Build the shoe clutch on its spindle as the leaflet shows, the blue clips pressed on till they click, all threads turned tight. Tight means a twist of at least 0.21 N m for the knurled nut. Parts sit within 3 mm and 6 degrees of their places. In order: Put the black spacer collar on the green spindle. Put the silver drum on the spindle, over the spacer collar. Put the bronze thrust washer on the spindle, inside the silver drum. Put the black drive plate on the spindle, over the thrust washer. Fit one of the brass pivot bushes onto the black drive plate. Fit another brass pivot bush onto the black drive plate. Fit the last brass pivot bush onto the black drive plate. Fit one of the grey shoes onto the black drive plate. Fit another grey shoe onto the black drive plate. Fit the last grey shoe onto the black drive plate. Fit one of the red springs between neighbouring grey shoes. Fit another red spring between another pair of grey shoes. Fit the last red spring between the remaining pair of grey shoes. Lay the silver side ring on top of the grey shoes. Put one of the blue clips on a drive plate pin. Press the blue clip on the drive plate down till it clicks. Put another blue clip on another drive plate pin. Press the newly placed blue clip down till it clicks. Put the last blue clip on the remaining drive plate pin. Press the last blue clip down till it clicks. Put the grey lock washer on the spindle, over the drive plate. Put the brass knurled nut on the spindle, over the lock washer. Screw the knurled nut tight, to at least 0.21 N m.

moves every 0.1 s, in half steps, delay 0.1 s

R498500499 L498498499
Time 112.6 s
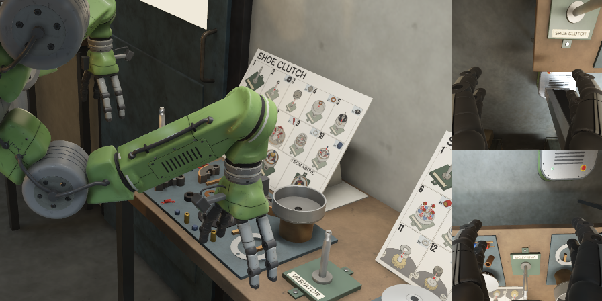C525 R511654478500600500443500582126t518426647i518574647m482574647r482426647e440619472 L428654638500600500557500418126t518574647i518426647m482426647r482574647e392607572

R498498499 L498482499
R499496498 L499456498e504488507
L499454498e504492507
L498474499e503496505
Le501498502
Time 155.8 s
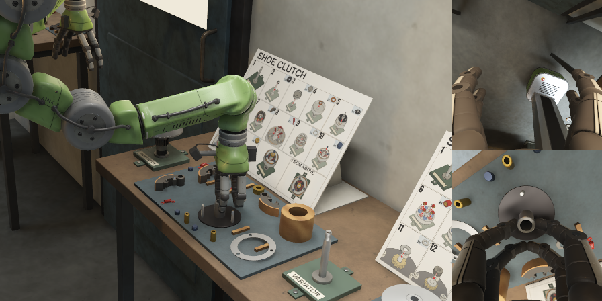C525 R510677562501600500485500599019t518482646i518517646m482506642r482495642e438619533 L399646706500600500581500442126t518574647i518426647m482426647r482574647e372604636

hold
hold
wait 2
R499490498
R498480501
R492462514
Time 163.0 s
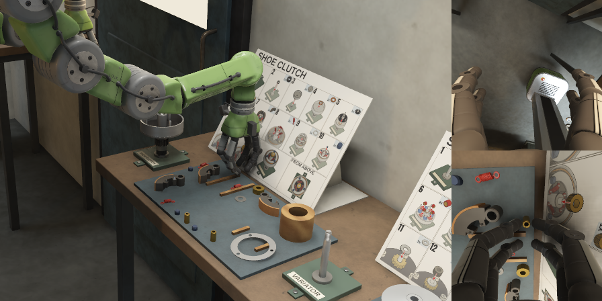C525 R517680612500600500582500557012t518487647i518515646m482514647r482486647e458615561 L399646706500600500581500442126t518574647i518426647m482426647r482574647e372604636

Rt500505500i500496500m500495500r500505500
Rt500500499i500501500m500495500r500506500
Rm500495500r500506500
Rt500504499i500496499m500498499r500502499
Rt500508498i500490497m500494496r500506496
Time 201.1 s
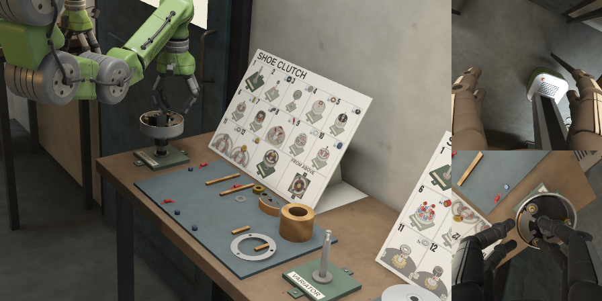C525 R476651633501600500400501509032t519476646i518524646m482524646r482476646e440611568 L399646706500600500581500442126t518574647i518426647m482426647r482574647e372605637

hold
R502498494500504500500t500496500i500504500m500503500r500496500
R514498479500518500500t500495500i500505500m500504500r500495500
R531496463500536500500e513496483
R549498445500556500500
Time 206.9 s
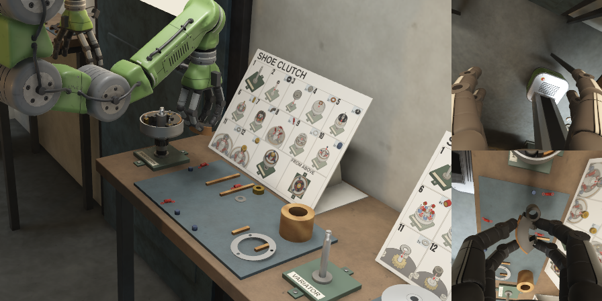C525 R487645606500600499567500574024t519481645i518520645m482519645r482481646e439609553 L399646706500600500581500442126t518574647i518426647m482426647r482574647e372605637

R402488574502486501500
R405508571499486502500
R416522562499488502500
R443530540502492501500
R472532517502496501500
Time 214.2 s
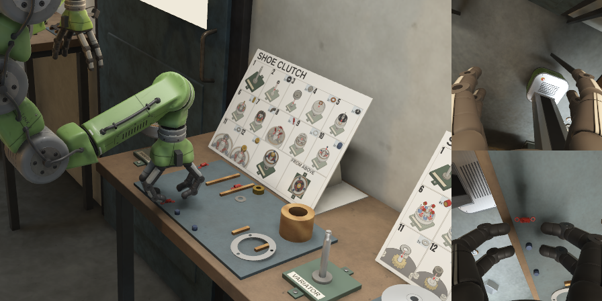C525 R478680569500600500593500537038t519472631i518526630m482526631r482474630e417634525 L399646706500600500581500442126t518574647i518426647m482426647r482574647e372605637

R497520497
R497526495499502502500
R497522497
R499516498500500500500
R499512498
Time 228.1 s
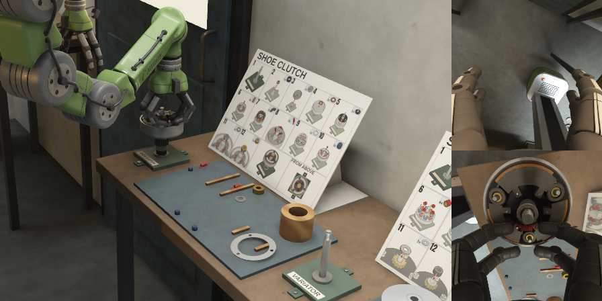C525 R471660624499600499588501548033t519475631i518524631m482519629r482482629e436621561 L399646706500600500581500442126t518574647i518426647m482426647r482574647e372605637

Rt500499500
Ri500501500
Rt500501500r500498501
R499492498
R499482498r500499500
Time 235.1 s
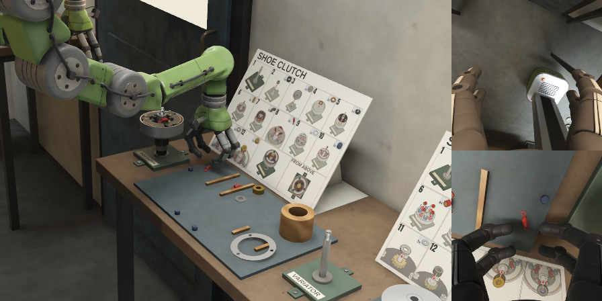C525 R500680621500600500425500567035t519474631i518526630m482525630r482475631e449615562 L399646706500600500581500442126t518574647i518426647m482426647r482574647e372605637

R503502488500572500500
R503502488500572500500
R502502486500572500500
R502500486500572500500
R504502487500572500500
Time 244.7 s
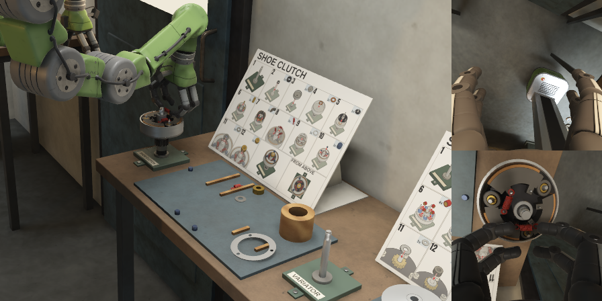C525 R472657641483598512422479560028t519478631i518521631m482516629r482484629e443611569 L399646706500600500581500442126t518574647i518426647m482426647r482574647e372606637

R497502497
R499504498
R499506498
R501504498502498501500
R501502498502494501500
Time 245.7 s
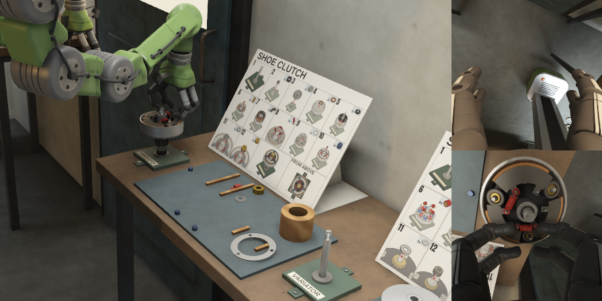C525 R473659641492599506417490555028t519478631i518521631m482516629r482484629e442610570 L399646706500600500581500442126t518574647i518426647m482426647r482574647e372606637

R499500498492500485500
hold
hold
hold
hold
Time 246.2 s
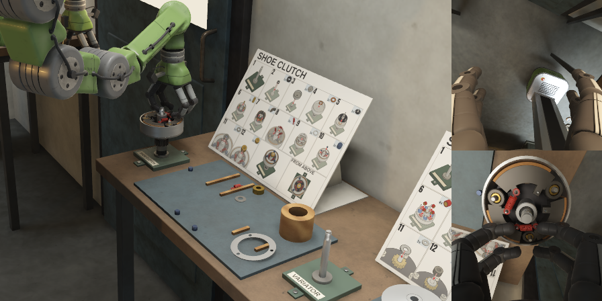C525 R473660641500600500417500556028t519478631i518521631m482516629r482484629e439610572 L399646706500600500581500442126t518574647i518426647m482426647r482574647e372606637

Rt500503498i500496498
Rt500501499i500498499
Rt500499500i500501500m500501500r500499500
Rt500498500m500502500r500498500
Rt500498500i500503500m500503500r500497500
Rt500497500i500504500m500505500r500495500
Rm500507501r500494501
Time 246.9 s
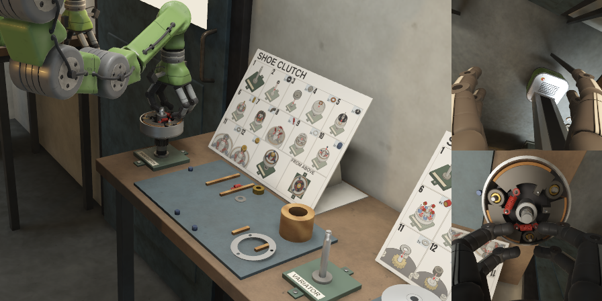C525 R473660641500600500417500556031t519476631i518523631m482518629r482482629e439610572 L399646706500600500581500442126t518574647i518426647m482426647r482574647e372606637

Rm500506502r500494502
hold
Rm500502501
Rt500501500
R499488496
R502476494t500504500i500497500m500497500r500503500
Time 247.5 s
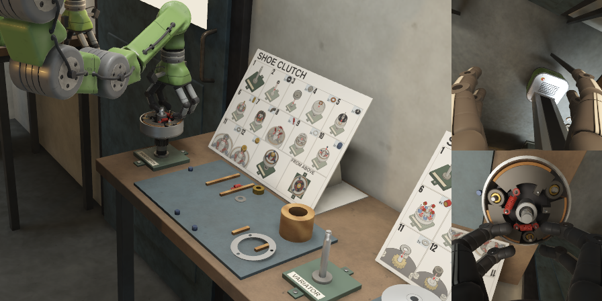C525 R473660641500600500417500556036t519474631i518526631m482525630r482475630e439610572 L399646706500600500581500442126t518574647i518426647m482426647r482574647e372606637

R513464485502504499500t500509500i500491500m500492500r500508500
R528458468505510497500t500501500i500498500m500499500r500501500
R555462445508518494500t500501499i500496498m500496499r500504499e513496462 Le501502502
R577478424508524492500t500501500i500496500m500496500r500504500
R583510417509526490500i500495500
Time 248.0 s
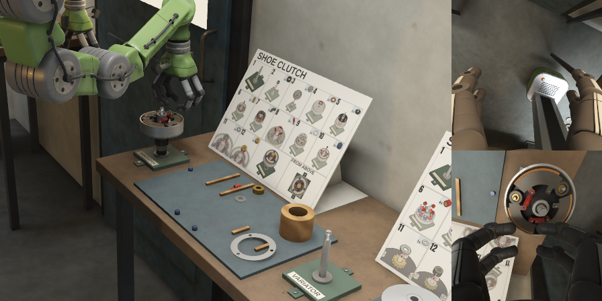C525 R479651636503600504421500562026t519479630i518521630m482521630r482479630e440608568 L399646706500600500581500442126t518574647i518426647m482426647r482574647e372606637

R581544419510526488500t500504501i500496501m500496501r500504501
R578562422508528488500t500504500i500497500m500497500r500503500
R577566424508528486500t500504500
R577568426508526486500t500500499i500497499m500497499r500503499
R574568427510526486500t500501500i500499500m500499500r500501500
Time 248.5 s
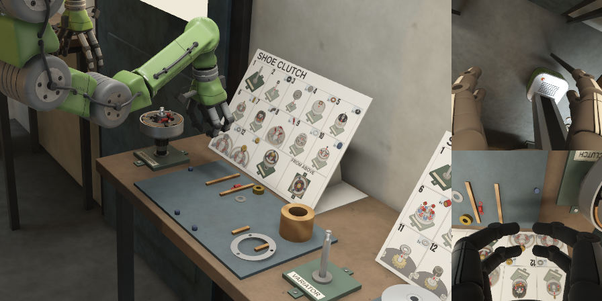C525 R501662615514598510439501579015t519484631i518515631m482515631r482485631e442619553 L399646706500600500581500442126t518574647i518426647m482426647r482574647e372606637

R569564430510524488500t500501499i500498499m500498499r500502499
R564558435507522490500t500501500i500501500m500501500r500499500
R549544451505518491500
R532530467504512493500
R515514483
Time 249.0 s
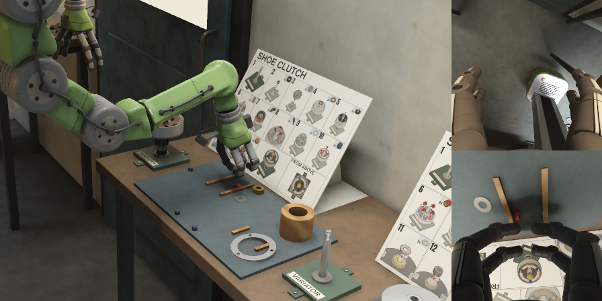C525 R520678598526596513457499590013t519485630i518514630m482514630r482486630e442626543 L399646706500600500581500442126t518574647i518426647m482426647r482574647e372606637

hold
hold
hold
hold
R496510501501494498500
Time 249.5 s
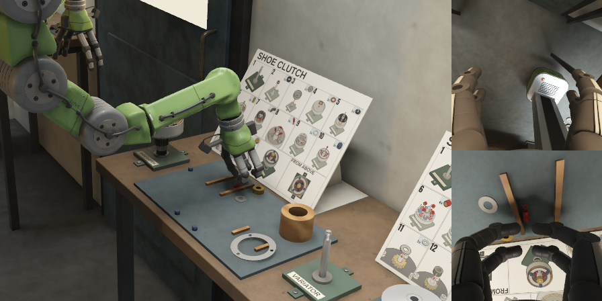C525 R521679597527595513458499591014t519485630i518515630m482515630r482486630e442627543 L399646706500600500581500442126t518574647i518426647m482426647r482574647e372606637

R493520504501490498500
R493522502501492498500
R496514501500496500500
R498508501
R496502505
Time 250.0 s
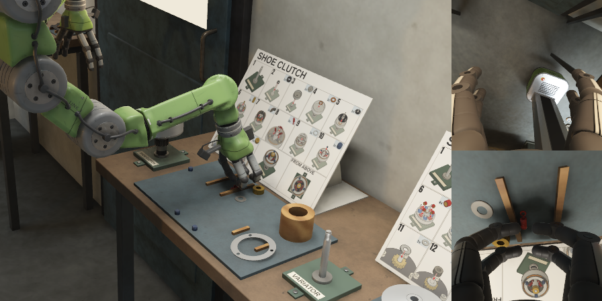C525 R520683598527595515453500588014t519485630i518515630m482515630r482486630e441628543 L399646706500600500581500442126t518574647i518426647m482426647r482574647e372606637

R495502505
R495502505t500503500i500498500m500498500r500502500
R496502505t500505500i500495500m500496500r500504500
R496502505m500496500r500504500
Rt500504500i500495500m500496500r500505500
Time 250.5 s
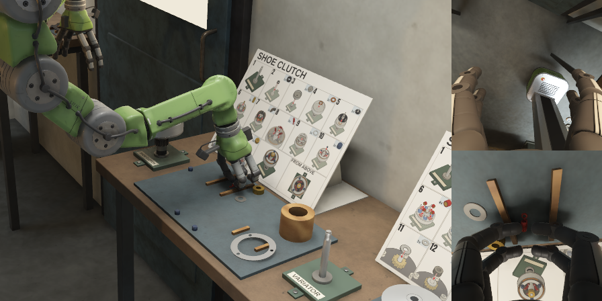C525 R519684600527595515453500588009t519488630i518513630m482513630r482487630e441628543 L399646706500600500581500442126t518574647i518426647m482426647r482574647e372606637

Ri500495500m500495500r500505500
Rt500498500i500500501r500505500
Rm500495500r500505500
Rt500501499i500498498m500499499r500501499
Rt500504499i500495497m500497498r500503498
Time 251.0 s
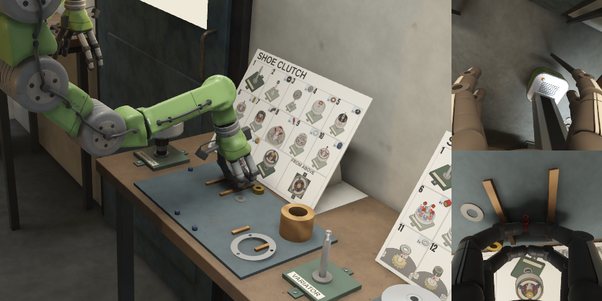C525 R519684600527595515453500588005t519489630i518510631m482507631r482494631e441628543 L399646706500600500581500442126t518574647i518426647m482426647r482574647e372606637

hold
Ri500495498r500503498
hold
R499490498
R498482499500498500500
R491480510501490498500
R481484522500478500500
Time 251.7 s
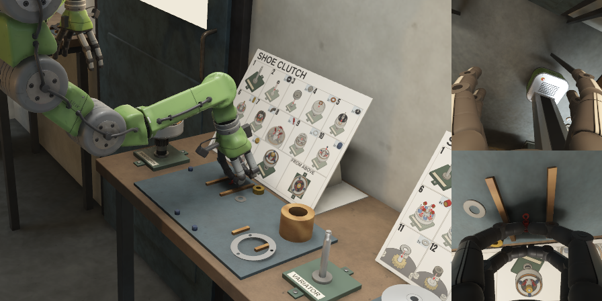C525 R518682601527595516451500587004t519490631i518509631m482507630r482494630e441627544 L399646706500600500581500442126t518574647i518426647m482426647r482574647e372606637

R469490537500464500500
R461496549500454500500
R459504551500450500500
R464504548500454500500
R471506536502466501500
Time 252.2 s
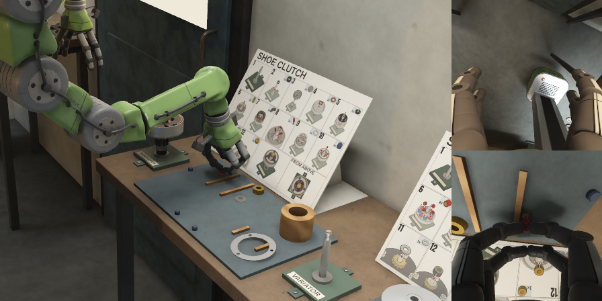C525 R510681612520595523424501565004t519490631i518509631m482507630r482494630e440627545 L399646706500600500581500442126t518574647i518426647m482426647r482574647e372606637

R481506522502476501500
R491512510
R498514501
R499510498
hold
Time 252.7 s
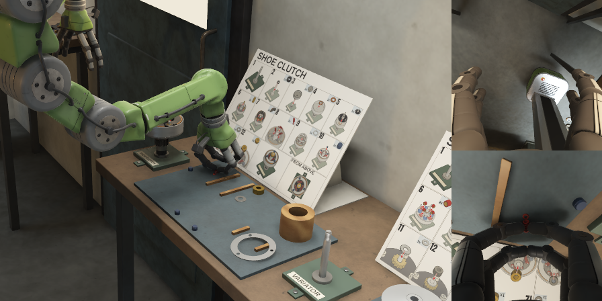C525 R506684617517595526415500553004t519490631i518509631m482507630r482494630e440627547 L399646706500600500581500442126t518574647i518426647m482426647r482574647e372606637

hold
Ri500496498m500498499r500502499
Rt500501500i500499500m500499500r500501500
Rt500499500i500501500m500501500r500499500
Rt500498500i500502500
Rt500497500i500503500m500502500r500498500
Rt500495500i500505500m500506500r500493500
Rt500495500i500506500m500508500r500491500
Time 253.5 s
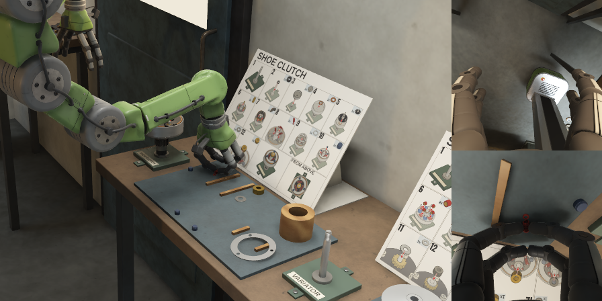C525 R506684617517595526415500553007t519488631i518511631m482508630r482493630e440627547 L399646706500600500581500442126t518574647i518426647m482426647r482574647e372606637

hold
hold
hold
R499496498
R499488498i500500499
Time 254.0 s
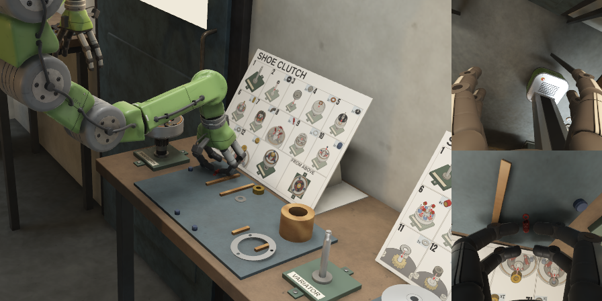C525 R506684617517595526415500553018t519483631i518517631m482516630r482484630e440627547 L399646706500600500581500442126t518574647i518426647m482426647r482574647e372606637

R499478496500496500500t500498499i500502499m500503500r500498500
R495474495498486499500t500493499i500507499m500508500r500492500
R492476492494472500500t500491500i500509500m500509500r500491500
R492486492489452501500
R495494496487436503500
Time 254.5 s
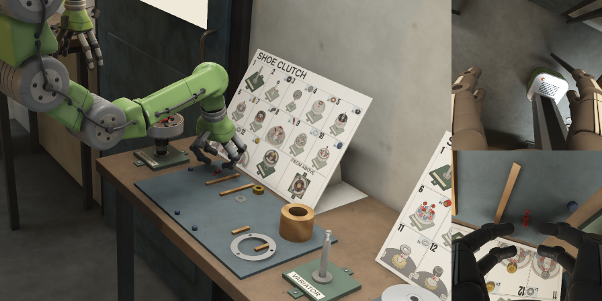C525 R505679616513596526409501541033t519475630i518524630m482524630r482476630e440626547 L399646706500600500581500442126t518574647i518426647m482426647r482574647e372606637

R494500498486430504500
R494502498485428502500
R492504498485428500500
R490504499486428498500
R490502499487428494500
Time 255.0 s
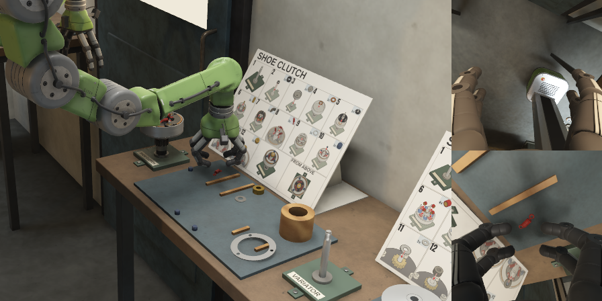C525 R503680615497599516403501478037t519473631i518526630m482526630r482474630e447620553 L399646706500600500581500442126t518574647i518426647m482426647r482574647e372606637

R490502497488428492500
R488502497488426492500
R490502497488430490500
R492502498490440493500
R492504498493456496500
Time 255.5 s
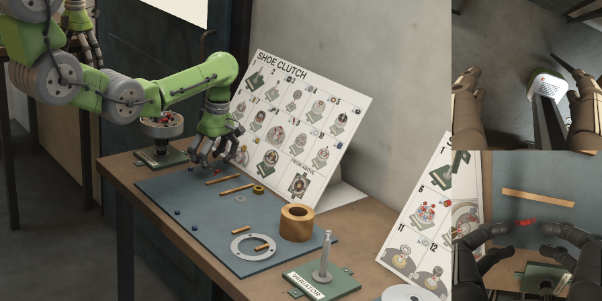C525 R501681615499600503436501423037t519473631i518526630m482526630r482474630e448616557 L399646706500600500581500442126t518574647i518426647m482426647r482574647e372606637

R496500499497476497500
hold
hold
hold
R499508498500504500500
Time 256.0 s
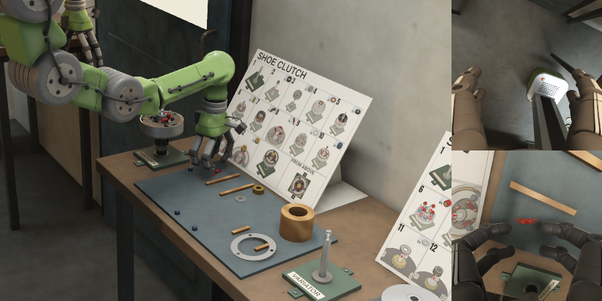C525 R500682615500600500448500414037t519473631i518526630m482526630r482474630e448616558 L399646706500600500581500442126t518574647i518426647m482426647r482574647e372606637

R499516498500506500500
R499518498
R501514498
R501512498
R499510496t500504500i500497500m500497500r500502500
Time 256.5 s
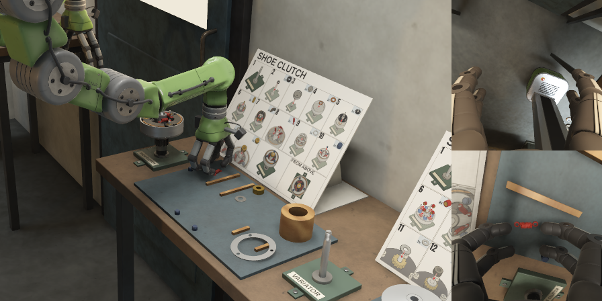C525 R500685615500600500446500416037t519473631i518526630m482526630r482474630e448617559 L399646706500600500581500442126t518574647i518426647m482426647r482574647e372606637

R499508496t500506500i500495500m500495500r500505500
R499506498i500495500
Rt500503500i500495500m500495500r500505500
Rt500498500i500498500m500499500r500501500
Rt499500499i500495498m500497499r500503499
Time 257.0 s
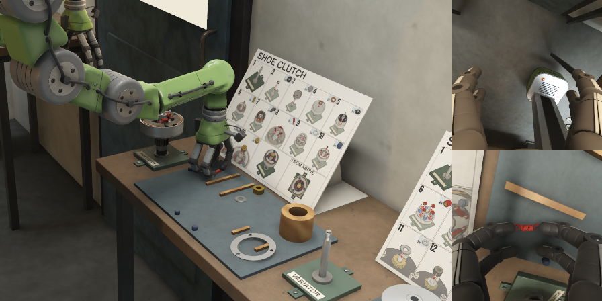C525 R500687615500600500446500416029t519478631i518523631m482520630r482480630e448617559 L399646706500600500581500442126t518574647i518426647m482426647r482574647e372606637

Rt500501498i500494497m500497498r500503498
Rt500504498i500494498m500495498r500505498
hold
hold
Rt500504499
